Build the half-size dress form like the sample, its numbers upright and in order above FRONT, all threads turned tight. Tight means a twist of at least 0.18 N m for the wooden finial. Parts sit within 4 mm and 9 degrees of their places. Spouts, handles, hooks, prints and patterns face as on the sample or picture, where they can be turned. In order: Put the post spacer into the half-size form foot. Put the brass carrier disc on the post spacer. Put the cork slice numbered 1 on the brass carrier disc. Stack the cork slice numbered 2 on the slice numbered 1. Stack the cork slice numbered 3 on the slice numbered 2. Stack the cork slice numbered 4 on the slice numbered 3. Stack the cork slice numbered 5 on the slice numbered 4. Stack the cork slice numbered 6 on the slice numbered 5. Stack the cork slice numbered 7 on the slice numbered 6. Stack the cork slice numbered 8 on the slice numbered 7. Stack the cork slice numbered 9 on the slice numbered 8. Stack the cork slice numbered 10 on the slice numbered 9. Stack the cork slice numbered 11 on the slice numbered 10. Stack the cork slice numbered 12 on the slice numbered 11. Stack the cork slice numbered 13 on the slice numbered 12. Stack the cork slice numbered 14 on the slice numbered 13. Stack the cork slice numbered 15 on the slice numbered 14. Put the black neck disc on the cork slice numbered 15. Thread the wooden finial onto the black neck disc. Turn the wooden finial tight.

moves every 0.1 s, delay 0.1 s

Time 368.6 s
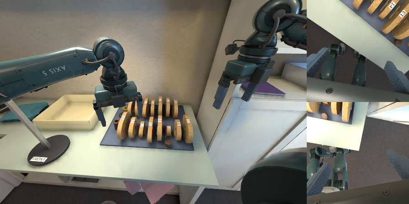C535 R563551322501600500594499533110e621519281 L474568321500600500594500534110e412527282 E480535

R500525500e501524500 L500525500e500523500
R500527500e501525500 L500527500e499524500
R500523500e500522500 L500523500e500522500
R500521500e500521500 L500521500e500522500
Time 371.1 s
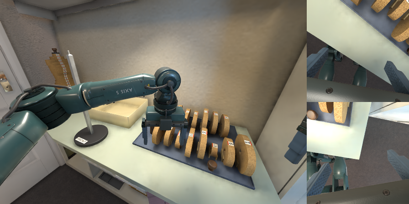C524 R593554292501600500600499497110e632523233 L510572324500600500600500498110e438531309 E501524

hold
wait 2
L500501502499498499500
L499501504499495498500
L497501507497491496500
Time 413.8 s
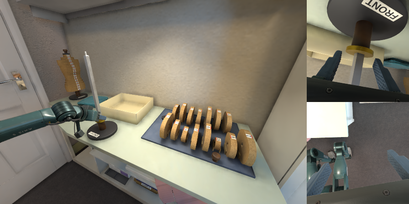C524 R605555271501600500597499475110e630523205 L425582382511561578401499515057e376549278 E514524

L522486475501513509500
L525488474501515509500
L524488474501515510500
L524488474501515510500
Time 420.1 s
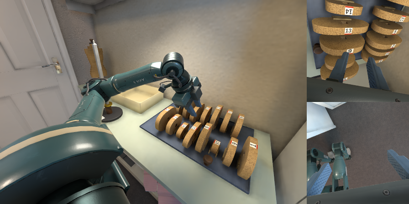C528 R611553202501600500564499423110e593522133 L544560345552583520558448563036e448543349 E550528

L514494489506515509500
L514494489506515509500e527489503
L515494488506515508500
L516494488505515508500
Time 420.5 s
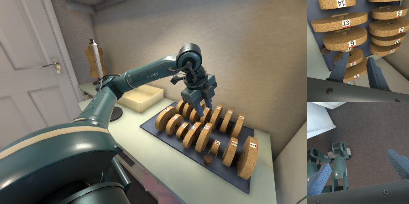C528 R611553202501600499564499423110e593522133 L550557340544588517577453543036e461539351 E550528

L516494488505515508500
L517494488506515508500
L518495488506515508500
L520496487505516508500
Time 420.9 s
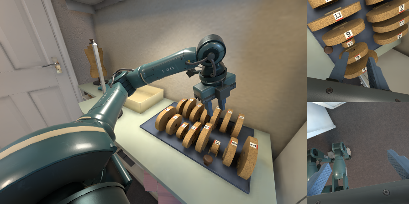C528 R611553202501600499564499423110e593521133 L558555335537592515590461520036e474535351 E550528

L520497487505516508500
L521498487505516508500
L523499487505516507500
L524501487505516507500
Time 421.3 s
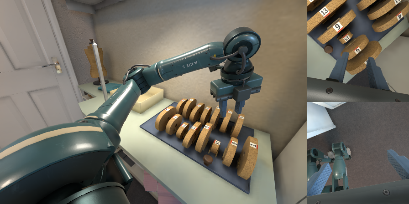C528 R611553202501600499564499423110e593521133 L568553328527595514596474491036e492530347 E550528

L524504487505516507500e527488487
L524508487505516506500e524486486
L524511488506516506500e524492486
L523516490506516506500e524500487
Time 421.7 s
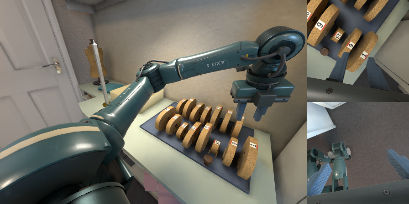C528 R611553202501600500564499423110e593522133 L577555323521597515594484469036e501526342 E550528

L520520491505516505500
L515524493504516504500
L510525495504515504500
L506520497504511503500
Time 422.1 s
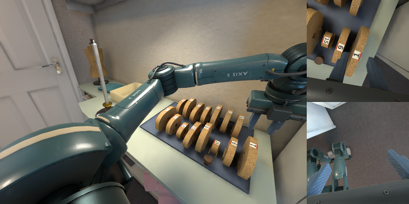C528 R611553202501600500564499423110e593522133 L586565319517597518582496444036e511529337 E550528

L502514499503507501500
L500507500501503500500
L500502500500501500500
hold
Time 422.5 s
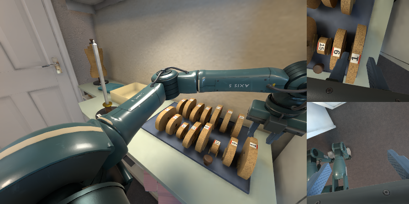C528 R611553202501600500564499423110e593522133 L588570318516597520577500436036e511531337 E550528

L500499500
hold
hold
L499500501
hold
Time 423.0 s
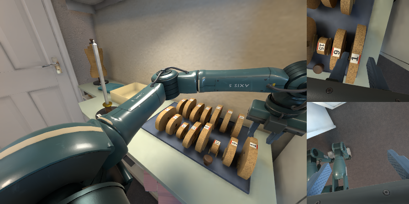C528 R611553202501600500564499423110e593522133 L587570318517597520577500436036e511531337 E550528

hold
hold
L499506500
L498512500
L498518500
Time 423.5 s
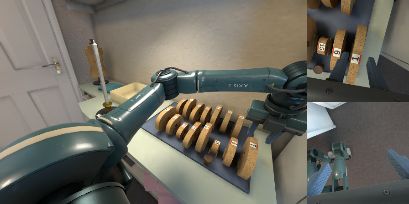C528 R611553202501600500564499423110e593522133 L587571319517597520577500436036e511531338 E550528

L498521500
L499520500
L500514500
L500508500
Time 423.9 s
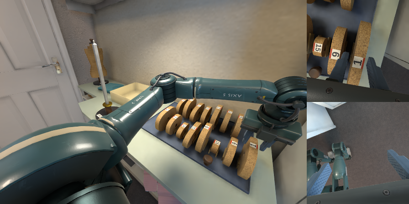C528 R611553202501600500564499423110e593522133 L587580318517597520577500436036e510536339 E550528

hold
hold
hold
L500500500500500500480
hold
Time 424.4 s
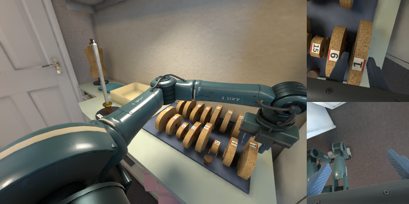C528 R611553202501600500564499423110e593522133 L586581319517597520577500436035e510536339 E550528

hold
hold
hold
hold
L500495500
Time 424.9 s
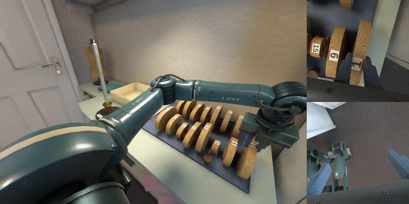C528 R611553202501600500564499423110e593522133 L586581319517597520577500436021e510536339 E550528

L500488500
L499476501498499500500
L495463502496497500500
L490456503493494500500
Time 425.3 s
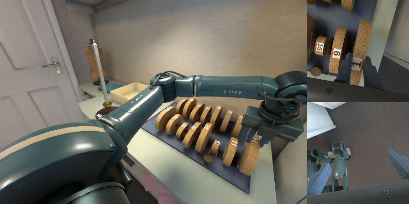C528 R611553202500600500564499423110e592522133 L586571319516597517578498437021e509532339 E550528

L485457505489491501500
L481462506486489501500
L480467506485488501500
L479471507486487501500e478486507
